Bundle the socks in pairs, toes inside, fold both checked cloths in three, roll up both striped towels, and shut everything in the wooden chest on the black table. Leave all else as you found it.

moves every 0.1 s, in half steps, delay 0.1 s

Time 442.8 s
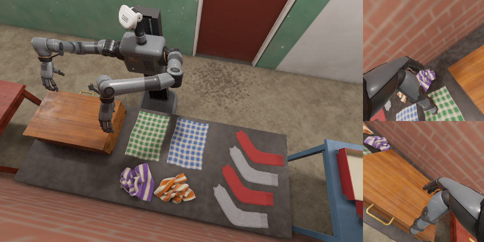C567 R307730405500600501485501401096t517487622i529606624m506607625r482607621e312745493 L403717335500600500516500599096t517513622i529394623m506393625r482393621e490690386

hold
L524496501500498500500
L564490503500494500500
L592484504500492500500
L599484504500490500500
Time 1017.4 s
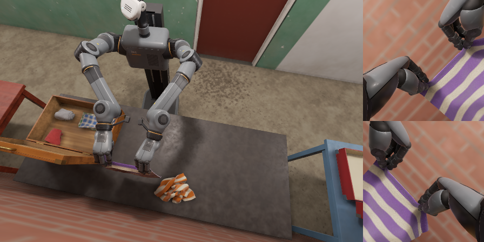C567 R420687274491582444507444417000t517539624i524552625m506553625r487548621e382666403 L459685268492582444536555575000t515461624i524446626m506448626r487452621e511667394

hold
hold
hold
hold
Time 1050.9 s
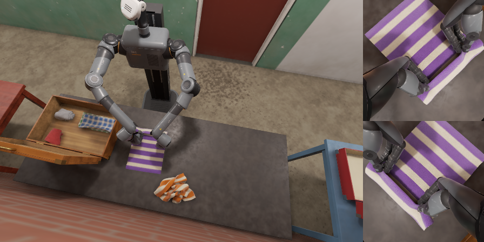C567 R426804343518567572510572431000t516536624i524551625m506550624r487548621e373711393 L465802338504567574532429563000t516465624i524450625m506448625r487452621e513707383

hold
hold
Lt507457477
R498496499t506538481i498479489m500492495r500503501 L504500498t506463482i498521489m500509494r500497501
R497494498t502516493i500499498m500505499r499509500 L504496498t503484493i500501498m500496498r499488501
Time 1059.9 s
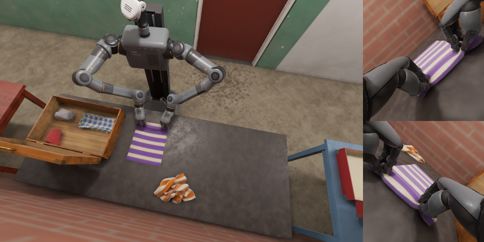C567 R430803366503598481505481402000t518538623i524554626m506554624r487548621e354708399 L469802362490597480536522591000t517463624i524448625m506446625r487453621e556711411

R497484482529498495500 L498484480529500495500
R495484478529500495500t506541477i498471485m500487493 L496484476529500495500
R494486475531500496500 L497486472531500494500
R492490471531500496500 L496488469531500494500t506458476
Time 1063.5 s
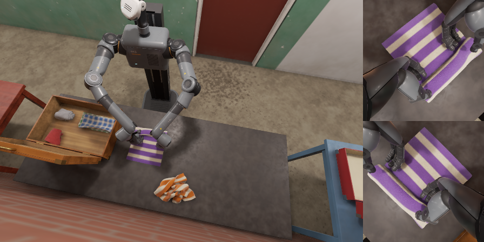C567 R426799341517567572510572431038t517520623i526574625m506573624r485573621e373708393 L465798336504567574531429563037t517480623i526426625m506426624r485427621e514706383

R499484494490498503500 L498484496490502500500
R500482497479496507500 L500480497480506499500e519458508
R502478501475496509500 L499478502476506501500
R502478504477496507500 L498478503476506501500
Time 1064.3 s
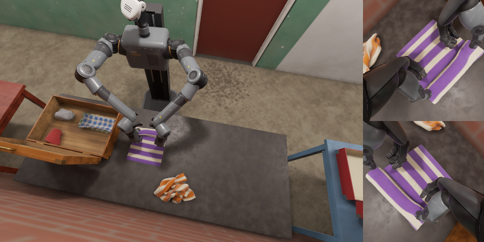C567 R426792340507587549508549413037t517520623i526573624m506573624r485573621e368691396 L465791335508587549536452580036t517479623i526427625m506426624r485427621e523690388

R502488527469500506500 L506488525471500505500
R503488528471500505500 L504488527471500505500e540472530
R503488528469500504500 L504490527469500506500e552494531
R503490528469500504500 L506492525469500506500e559512532
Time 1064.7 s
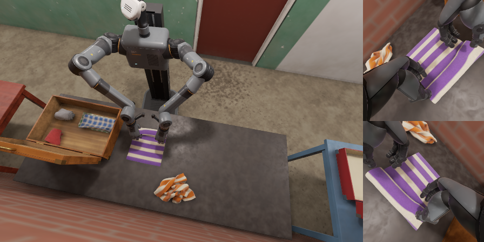C567 R426790346504596528507528404037t517520623i526573624m506573624r485573621e366680399 L466788340505596528538472588036t517479623i526427625m506426624r485427621e532684394

R504494527472500503500 L506496525472500506500e556524529
R504500524475500503500 L504500524473500504500e549530526
R503502522475500503500 L504504524473500504500e544536525
R501504524472502503500 L505506522473500504500
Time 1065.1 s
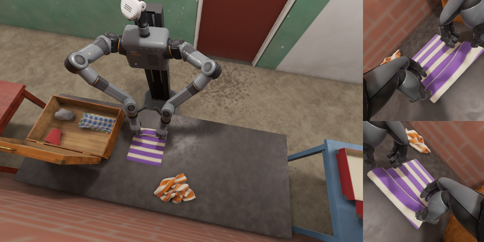C567 R427789351501600509506509401037t517520623i526573624m506573624r485573621e360682401 L467788345501600508539492592036t517479623i526427625m506426624r485427621e543689400

R501504524472502503500 L508506522475500503500
R503502522476500504500e495520496 L507504521476500504500
R502502514486500502500e500506497 L504502514485500503500
Re501504498
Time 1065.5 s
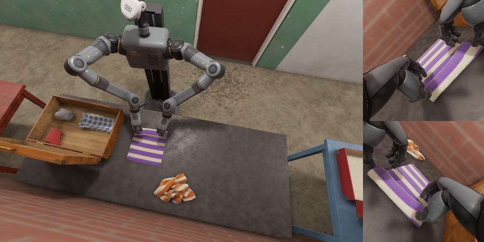C567 R427790355499600492506492400037t517520623i526573624m506573624r485573621e359686400 L468788349499600492539508592036t517479623i526427625m506426624r485427621e550696405

hold
hold
R500512503491500498500 L502514504492500504500
R502526507483500499500t500504500i500498500m500499500 L503526510484498508500t500496500i500502500m500501500
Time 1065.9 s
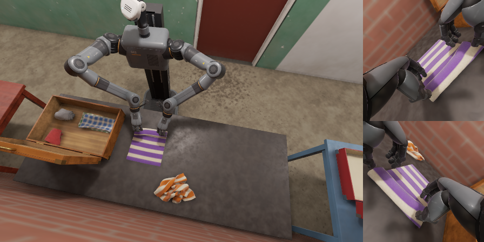C567 R427791355499599489506489401037t517520623i526573624m506573624r485573621e358688400 L468789349498599489539511592036t517479623i526427625m506426624r485427621e551698406

R503534510478500498500t500501500i500499500 L503534512480498509500t499500500i500501500
R503534510480500497500t500504500i500498500e493560492 L501532511481500511500
R501534508480500497500t500499500i500501500e484570498 L501532511483500509500t500502500
R503530510480500497500e484572500 L501530511483498509500t500501500
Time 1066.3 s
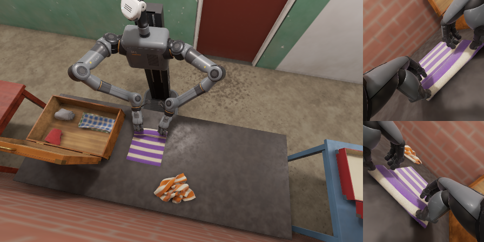C567 R428798356501597474506474403033t517523623i526572624m506572624r485573621e357701398 L468796351491597476536526589035t517479623i526428625m506427624r485427621e553708408

R501518506487500497500t500498500i500501500e488548503 L500520510
R500506503e496516502 L502508504496500502500
L500500500
hold
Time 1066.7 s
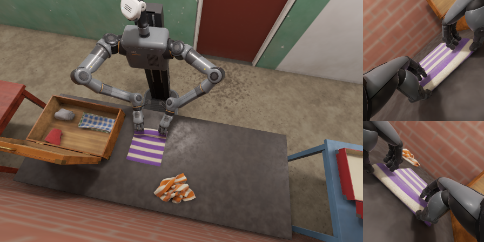C567 R428800357502595469506469405035t517521623i526573625m506572624r485573621e355707399 L468799352489595470535532588035t517479623i526428625m506427624r485427621e554712409

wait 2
R500508500 L500506500
R500514500 L500512500
R500516500 L500516500
R500516500 L500516500
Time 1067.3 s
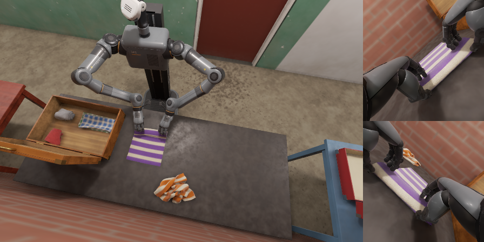C567 R428802357502595469506469405035t517521623i526573624m506572624r485573621e356708398 L468800352489595471535532588035t517479623i526428625m506427624r485427621e553713408

R500516500 L502516501
R500516500 L502516501
R500516500 L500516500
R500516500e499516502 L500516500
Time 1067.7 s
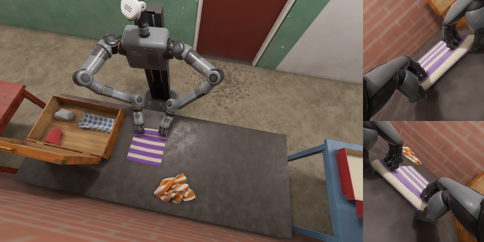C567 R428806357502595469506469405035t517521623i526573625m506572624r485573621e356711398 L468804352489595470535532588035t517479623i526428625m506427624r485427621e553715408

Re495512503 L499510502
hold
Rr500499500
R500508500t500498501i500499500
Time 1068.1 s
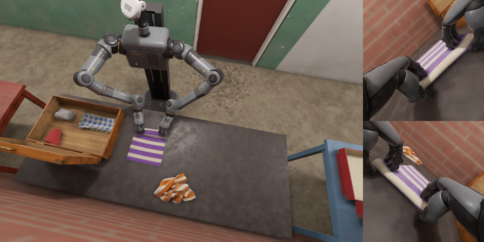C567 R428806357502595469506469405034t517522623i526573625m506573624r485573621e356712399 L468805352489595470535532588034t516478623i526427625m506427624r485427621e553716407

Rt500501501i500498500m500497500r500497500 Lt501498500i500502500m500503500r500503500
R500508497500500500500t500503500i500495500m500495500r500495500 L500508497498500503500t501496500i500505500m500505500r500505500
R498508493497500500500t500504500r500495500 L499508494493500505500
R499508492t500504500i500495500m500495500r500495500 L499508494492500504500t500497500i500505500m500505500r500505500
R499508492t500503500i500495500m500495500r500495500 L499506494493500502500t500498500i500505500m500505500r500505500
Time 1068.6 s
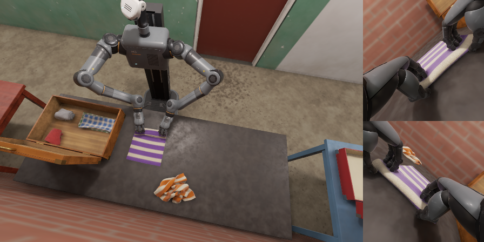C567 R428806356502595467506467406027t517526623i526570625m506569624r485569621e356713399 L467805351487593467534536587027t517474623i526431625m506431624r485431621e553718408

R499506492t500503500i500495500m500495500r500495500 L498506493t500498501i500505500m500505500r500505500e495500493
R499506492t500503500i500495500m500495500r500495500 L498506493t500498501i500505500m500505500r500505500
R499506492t500503500i500495500m500495500r501494500 L499506492t500497500i499505500m500505500r500505500
R499506492t500504500i500495500m500495500r500494500 L498506493t500495500i500505500m500505500r500505500
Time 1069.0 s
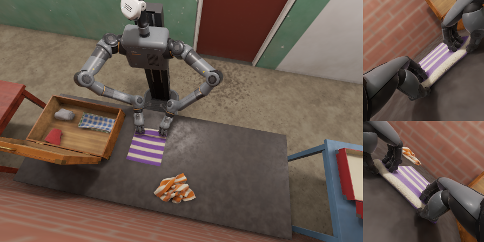C567 R428806355502594467506467406019t517529623i525564625m506563624r486564621e356713399 L467805350486592464534538586019t517472624i525436625m506436625r486437621e552718407

R499508492t500504500i499495500m500495500r501494500 L498506493t500495500i499506500m500505500r500505500
R498508493t500505500i499494500m500495500r501494500 L499506494t500495500i499506500m500505500r500505500
R498508496t500506500i499494500m500495500r501494499 Lt500493500i499506500m500505500r500505500
Rt500507500i499494500m500495500r501493499 Lt500492499i499507499m500506499r501506500
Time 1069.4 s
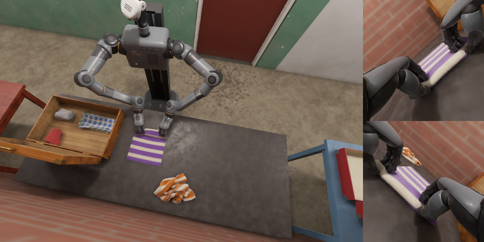C567 R428806354502594467506467406013t517530624i525560625m506559625r486558622e356713399 L466804349486592464534538586013t517470624i525441625m506440625r486442621e552718407

Rt500508499i499493499m500495500r501493499 Lt500497499i499508499m500501499r501506500
Rt500503499i499492499m500494500 Lt501487496i499508497m500504498r501506499
Rt501513496i499492497m500496498r500495499 Lt503471489i499516493m500509496
Rt503529489i499483493m500492496r500495499 Lt505458480i498523488m500513494
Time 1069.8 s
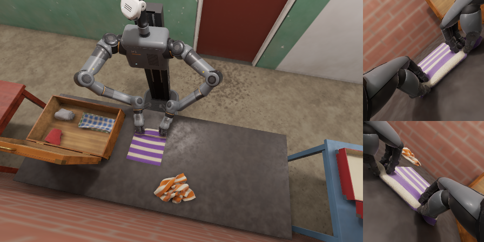C567 R428806354502594466506466406008t517532625i524556626m506556626r487552622e356713398 L466804349486592464534539586010t517469624i524444626m506441625r487447622e552718407

Rt505542480i498476488m500488493 Lt506457477i498525487m500514494
Rt506541477i498474487m500487493 L503510500
hold
Rt506538478
